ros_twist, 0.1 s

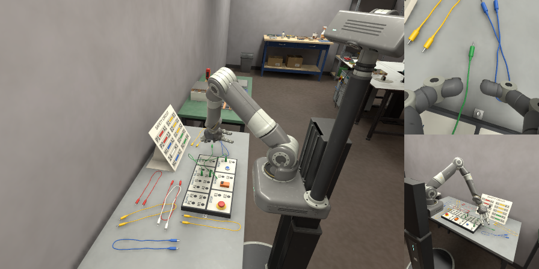R 394 -500 968, 3 -58 -82, -97 -21 11, 23, tips 0 -24 158, 30 124 157, 0 22 160, -30 125 157. Base. Camera 303 886 1844, 10 -85 -51, -99 -13 2

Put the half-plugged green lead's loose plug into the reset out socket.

twist: {linear: {x: 0.012, y: -0.138, z: -0.147}, angular: {x: -0.51, y: 0.03, z: -0.35}}
gripper: {position: 0.023}
thumb: {thumb_x: 0.000, thumb_y: 0.000, thumb_z: 0.000}
index: {index_x: 0.000, index_y: 0.000, index_z: 0.000}
middle: {middle_x: 0.000, middle_y: 0.000, middle_z: 0.000}
ring: {ring_x: 0.000, ring_y: 0.000, ring_z: 0.000}
cmd_vel: {linear: {x: 0.000, y: 0.000}, angular: {z: 0.00}}
